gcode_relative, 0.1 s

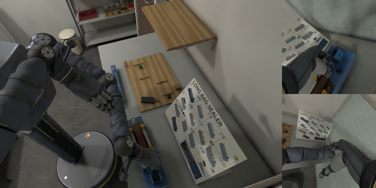R 440 29 439, 0 0 -100, 100 0 0, 96, tips 15 -12 123, 21 106 124, 4 106 125, -13 107 122, -28 104 102. L 656 -62 98, 2 0 -100, -99 -13 -2, 4, tips 15 -33 124, 16 -59 126, 6 -45 62, -10 -42 56, -22 -42 51. Camera 728 -245 931, -24 55 -80, 95 30 -8

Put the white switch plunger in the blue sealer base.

T2 G91 G1 X-0.1 Y1.3 Z6.5 A0.0 B0.0 C0.0 S9.6
T2 M100 (thumb) -0.1 1.2 -0.1
T2 M100 (index) 0.1 -1.0 0.2
